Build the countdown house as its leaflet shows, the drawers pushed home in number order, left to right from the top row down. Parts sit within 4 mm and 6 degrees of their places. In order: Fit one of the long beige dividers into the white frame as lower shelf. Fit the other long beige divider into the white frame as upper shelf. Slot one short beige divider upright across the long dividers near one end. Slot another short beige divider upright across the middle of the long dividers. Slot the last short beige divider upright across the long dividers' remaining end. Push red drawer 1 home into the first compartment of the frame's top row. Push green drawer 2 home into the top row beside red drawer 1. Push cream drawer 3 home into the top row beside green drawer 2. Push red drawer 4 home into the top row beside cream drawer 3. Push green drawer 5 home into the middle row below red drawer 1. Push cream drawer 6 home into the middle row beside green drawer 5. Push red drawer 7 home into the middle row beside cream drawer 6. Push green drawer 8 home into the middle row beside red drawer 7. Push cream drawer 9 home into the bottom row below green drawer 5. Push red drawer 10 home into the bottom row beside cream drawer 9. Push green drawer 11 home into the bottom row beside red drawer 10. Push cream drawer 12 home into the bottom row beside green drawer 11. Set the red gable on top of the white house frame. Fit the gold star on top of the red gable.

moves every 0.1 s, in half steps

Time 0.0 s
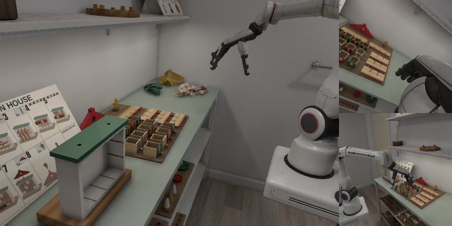C522 R576563553500600500411500546136t521485675i530648677m506649678r482650673l460647646e643496445

hold
Ri499500500m500497500
Ri497500500m500473498r500485502l500497502
Ri494500500m501437479r501441491l502469509
Ri493500499m502423446r502416458l509424494
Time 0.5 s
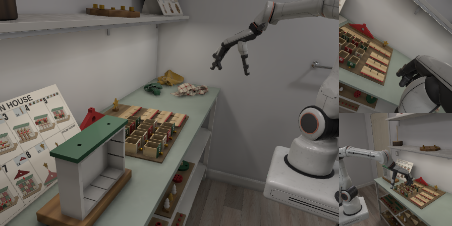C522 R576563553500600500411500546127t521485675i527648677m506618674r482628674l460639650e643496445

Rm503444439r503428424l511413455
Rm502476456r501467433l506445432
Rm501495483r501494464l502484451
R500500500m500498491r501500491l501501481
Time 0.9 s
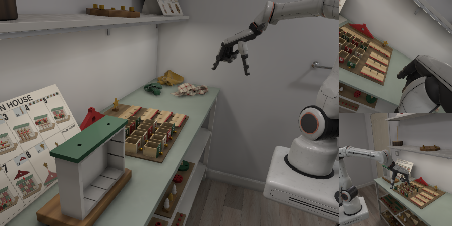C522 R576563553499600500411500546097t521484675i522643678m509562612r485557596l469555590e643496445

Rm500500493r501500497l501501495
R500494500l500501495
R500480500r500500499l500501496e500482500
R500462500e500464500
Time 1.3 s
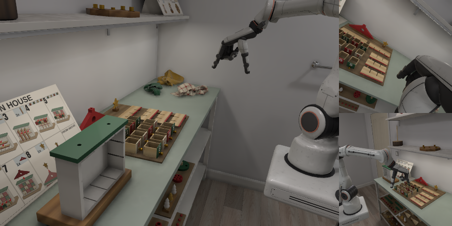C522 R576562553500600500411500546097t521484675i522643678m509562606r486557594l469555586e643495445

R502452498l501500499e500456500
R502450498e500458500
R500452500e500458500
R500460500e500458500
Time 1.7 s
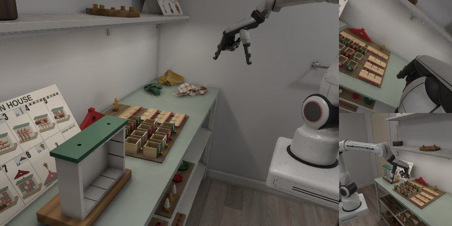C522 R576550553499600500411500546097t521484675i522643678m509562605r486557594l470555585e643485445

R500474500e500460500
hold
hold
hold
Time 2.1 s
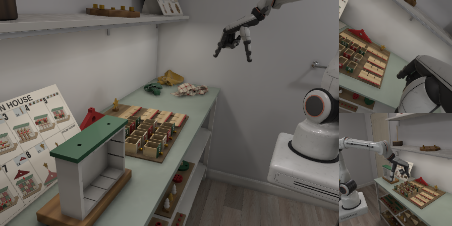C522 R576548553500600500411500546097t521484675i522643678m509562605r486557594l470555585e643480445

hold
hold
B502500502
B512501512
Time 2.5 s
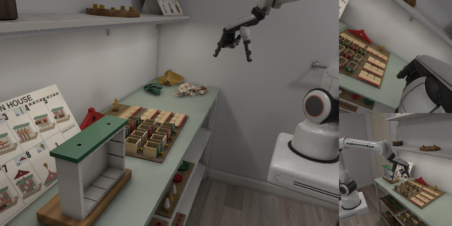C522 R575548553499600500411499545097t521484675i522643678m509562605r486557594l470555585e643480446

B528503526
B540504536
B544505540
B539504537
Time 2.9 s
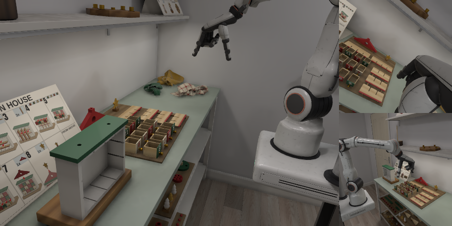C522 R548548550500600500406500535097t521484675i522643678m509562605r486557594l470555585e629480450

B526503525
hold
hold
hold
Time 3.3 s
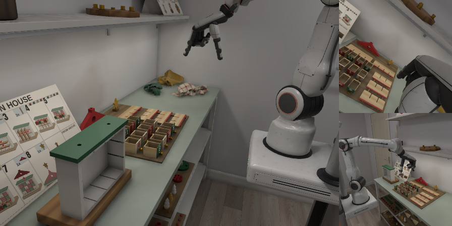C522 R542547548500600500405500532097t521484675i522643678m509562605r486557594l470555585e622480451

hold
hold
hold
hold
R494504494500498500500t500501501i499501500
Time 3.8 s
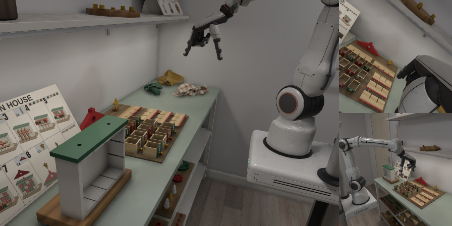C522 R541548548500600500405500532097t521484675i522643678m509562605r486557594l470555585e622480451

R482512489500494500500t500506501i499495500
R461528480500484498500t500511501i500490500
R443540468500476496500t500510501i500488500
R428552459498472496500t500512501i500489500
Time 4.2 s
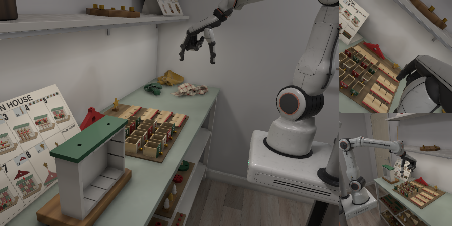C522 R533554543502600500402502522082t521494677i521633678m509562605r486557594l470555585e621480455

R422554455498470498500t500512500i500488500
R418558453498468500500t500512500i500488500
R416560451498466500500t500510500i500489500
R418560453498466500500t500511500i500488500
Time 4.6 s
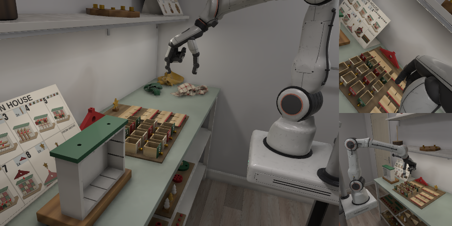C522 R516566533505600499400505498061t521508677i521619678m509562605r486557594l470555585e613480465

R418560453498468502500t500510500i500488500
R420558453498470502500t500510500i500488500
R418558453498468502500t500510500i500488500
R418560453498468502500t500510500i500494500
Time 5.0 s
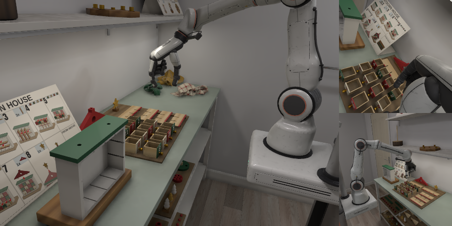C522 R497579523507600499404506473041t521521677i522604678m509562605r486557594l470555585e600483475

R420558455498470502500t500510500i500494500
R420558453498468504500t500511500i500496500
R418558453498468504500t500502499i500495499
R420556455496470504500t501512498i501484497m500500497r500501497l500500497
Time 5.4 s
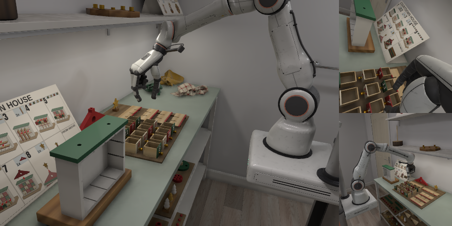C522 R480592513507600500413506451026t521532677i522598678m509562605r486557594l470555585e583490482

R418558455496468504500t500503500i499499500m500500501r500501500l501500500
R418556457496468504500t500508499i500495499m500500499r500500499l500500499
R416550455496470504500t499498501i499507501m500500502r500500502l500500501
R410538458496470504500
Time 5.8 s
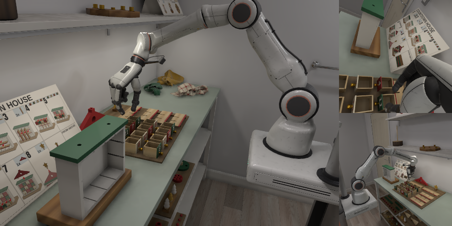C522 R461605504507600499428505431017t521538676i522592677m509562604r486557593l470555584e563504487

R408526462496470504500
R419516467496472504500t500499500
R435510475496476504500
R441506480496480504500
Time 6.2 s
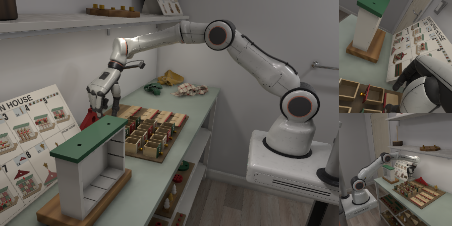C522 R443609496506600499444502417022t521536676i522596678m509562605r486557594l469556584e547523489

R451518484498482504500
R466526489498484504500
R484522495498490502500
R498514500
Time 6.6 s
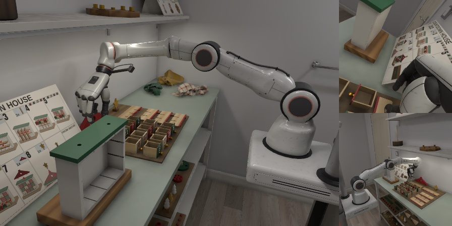C522 R435614493505600498454501411022t521536676i522596678m509562605r486557594l469556584e539541490

hold
R502500502
hold
hold
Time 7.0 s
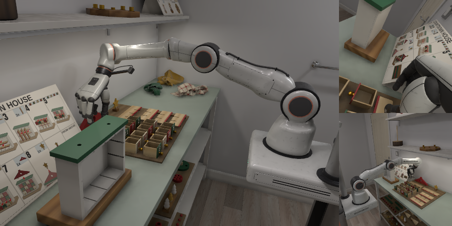C522 R435615494505600498454500411022t521536676i522596678m509562605r486557594l469556584e538542490

hold
hold
R504496500
R506496500
R506496500
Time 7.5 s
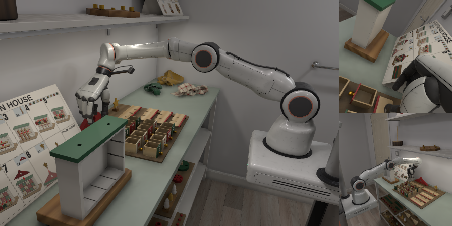C522 R435615494505600498454500411022t521536676i522596678m509562605r486557594l469556584e539541490

hold
hold
R498520500
R494546500
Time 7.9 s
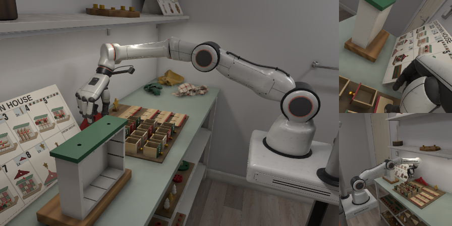C522 R435615494505600498454500411022t521536676i522596678m509562605r486557594l469556584e538542490

R494566500
R496566500
R498548500
R500530498
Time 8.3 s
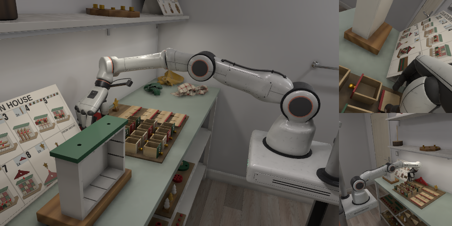C522 R434629494505600498454500411022t521536676i522596678m509562605r486557594l469556584e536551491

R500512498
R502508498
R502504500
R504502500
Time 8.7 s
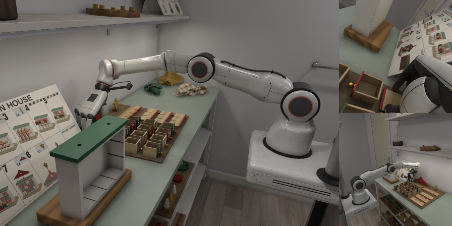C522 R433632493505600498454500411022t521535676i522596678m509562605r486557594l469556584e536551491

R504504500
hold
hold
Ri499496500
hold
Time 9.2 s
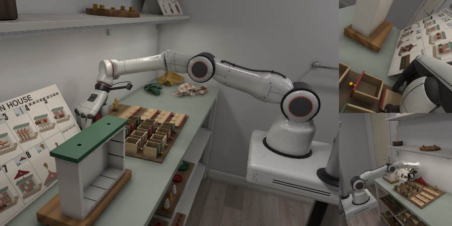C522 R433632493505600498454501411021t521536676i522596678m509562605r486557594l469556584e536551491

Ri500496500
Ri500495500
hold
Ri500495500
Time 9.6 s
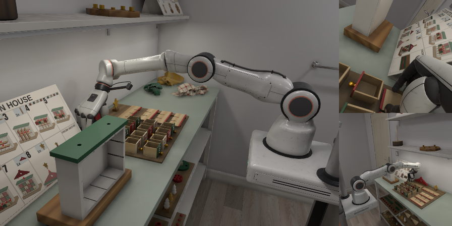C522 R433632493505600498454501411019t521536676i521591678m509562605r486557594l469556584e536551490

Ri500499500
Rt501505500i501495499m500500499r500500499l501500499
Rt501509498i501492497m500500495r500500496l501501496
Rt501511498i501490497
R504500500m500500495r500500496l501501496
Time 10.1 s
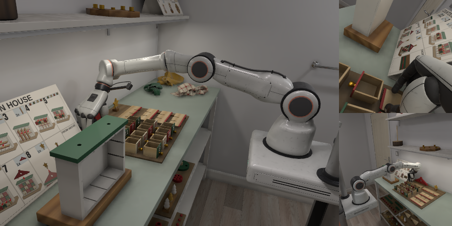C522 R433632493505600498454501411017t521536676i522587677m509562602r486557591l470556582e536551491

R504496500m500500495r500500496l501501497
R502482500r500500496l501501497
R502464500m500500496r500501496l500501497
R502448500m500500496r500501496l500501497
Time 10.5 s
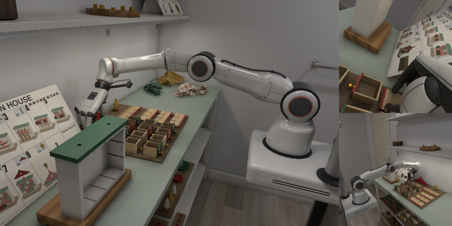C522 R433629493505600498454500411016t522537676i522587677m509562596r486557586l470558577e536550490

R504442500
R508444496500502500500m500500496r500501496l500501497
R514440489500504500500m500501496l500501497
R523448479500506498500
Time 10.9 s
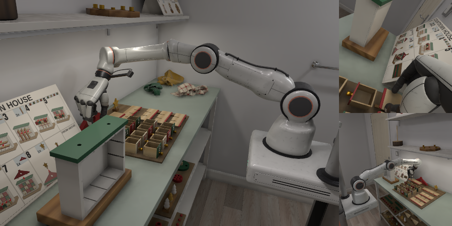C522 R434616492504600498453500412016t522537676i522587677m509562591r486559581l469559574e539540489

R535462471500506498500m500502498r499502498
R545470462500508500500
R554470454500510500500
R562472443498510498500
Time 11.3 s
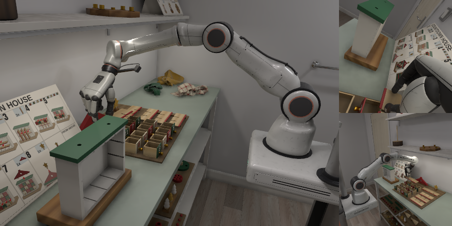C522 R443609484505600497447500415017t522537676i522587677m509564589r486560580l469559573e547520484

R567466433498510498500
R565456433500512498500
R555440434500512498500
R539424436498512498500
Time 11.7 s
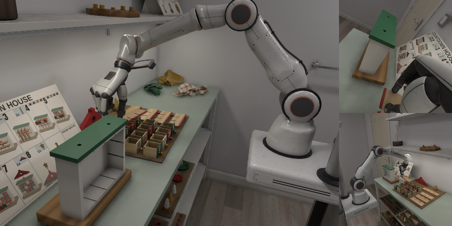C522 R456600469505600496440500420017t522537676i522587677m509564589r486560580l469559573e562501475

R524414445498512498500
R512406447500512498500
R504408446500510498500
R497414436498510498500
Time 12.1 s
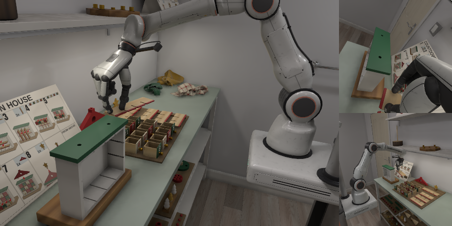C522 R459581457505600495432500426017t522537676i522587677m509564589r486560580l469559573e573492469

R495430426498510498500
R491450414500512498500
R486468404500512500500
R484480397498512500500
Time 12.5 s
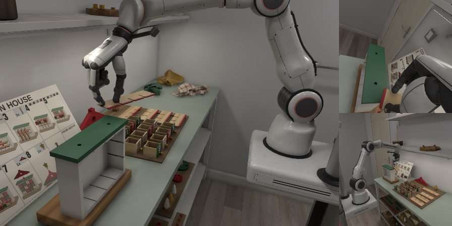C522 R456570439506600495426501433017t522537676i522587677m509564589r486560580l469559573e576490462

R482484397498510502500
R482488397500510502500
R484494397500512502500
R484496399498512502500
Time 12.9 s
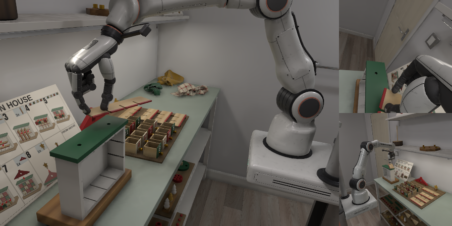C522 R452568416506600494421501439017t522537676i522587677m509564589r486560580l469559573e573492455

R486504408498512502500
R489516430498510502500
R494524454498508502500
R497528478
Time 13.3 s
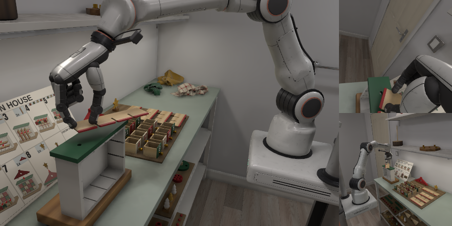C522 R449571399506600493416501446017t522537676i522587677m509564589r486560580l469559573e570494449

R502526496
R502516502
R502506502
hold
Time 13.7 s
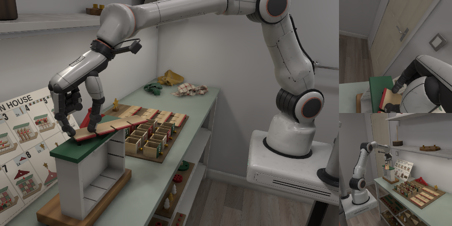C522 R449575398505600493416501446017t522537676i522587677m509564589r486560580l469559573e570494449

hold
R504498502
hold
hold
R502502502
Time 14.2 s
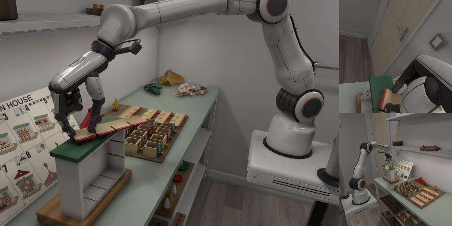C522 R449575399505600493416500446017t522537676i522587677m509564589r486560580l469559573e570494449

R502506502502502500500
R502510500504502500500
R502510500
R502506502
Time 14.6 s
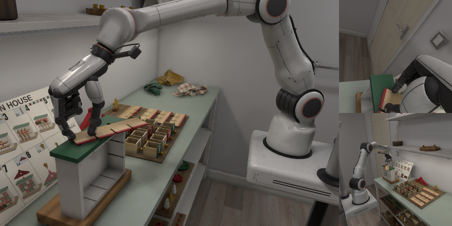C522 R449578399505600494415502447017t522537676i522587677m509564589r486560580l469559573e569495448

R502502502
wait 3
Rr500501499
Rt500507498i501496498m500499502r500500502l501499502
R502496502t500503500i500503500m500498509r500496505l501498505
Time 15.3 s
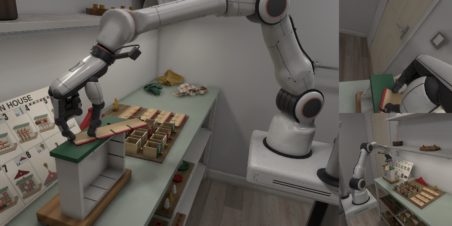C522 R448578398505600494415501447017t522537676i522588677m509564590r486560580l469559573e569495448

Rt500499500i500508500m499499510r500496509l501497510
Rt499498501i499509501m499499507r500498511l500498506
Rm500500503
Rt500498500m500500503r500501505l500500502
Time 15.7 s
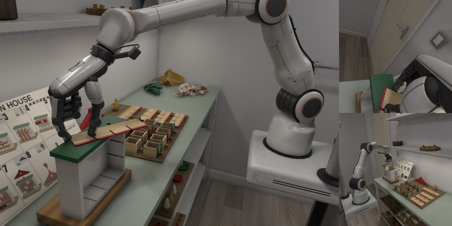C522 R448578399505600494415502447022t521536677i522597678m509562600r486557592l469556581e569495448

R504492502m500500503l501499503
R504486502i500499500m500500503r500500501l501500502
R506478500506494502500i500499500m500500503l501500502
R510472498516486505500m500500503
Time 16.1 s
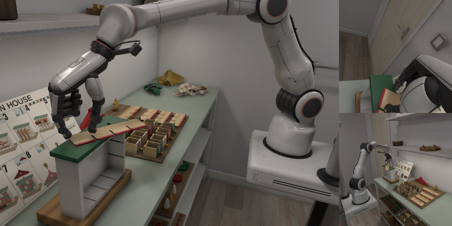C522 R449575399505600498417503444023t521536676i522598678m509562603r486557594l470556584e570495448

R522474493534470509500
R536480491550454510500m500500502
R550492488562446507500
R560500490568444505500
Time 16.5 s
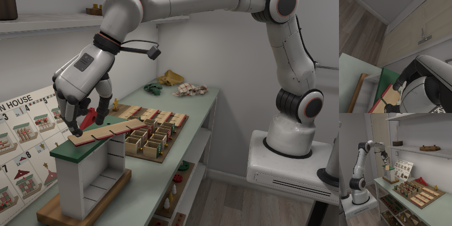C522 R456572398492593536439524424023t521536676i522598678m509562605r486557594l470556584e573494443

R564510491570444501500
R564516493570446499500
R560526498572448495500
R558532502574452493500
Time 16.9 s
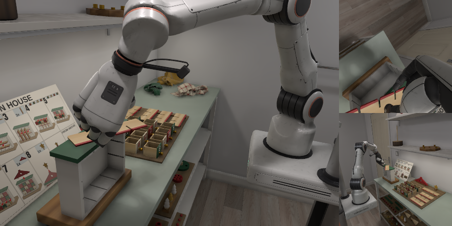C522 R468575399470565570470564429023t521536676i522598678m509562605r486557594l470556584e577493435

R552538504576452491500
R548538508578452491500
R539538514578456491500
R531538519578460491500
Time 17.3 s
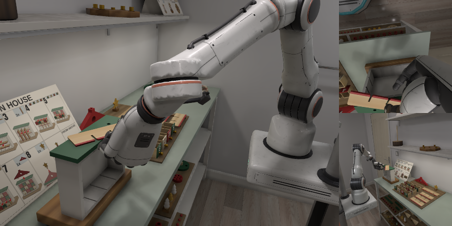C522 R475581402446523581494595469023t521535676i522598678m509562605r486557594l470556584e579497425

R515528523568468491500
R503518524552476494500
R497510522530488497500
R495506516512496500500
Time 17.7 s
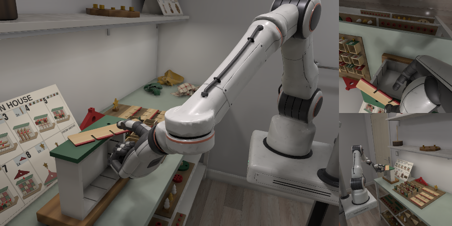C522 R475584406434500575500600500023t521536676i522598678m509562605r486557594l470556584e577501419

R496500510
hold
hold
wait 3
R500500504
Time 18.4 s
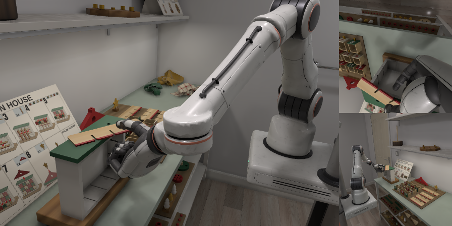C522 R474584407434500575500600500023t521536676i522598678m509562605r486557594l470556584e577501419

hold
hold
hold
R500498504
R496498508
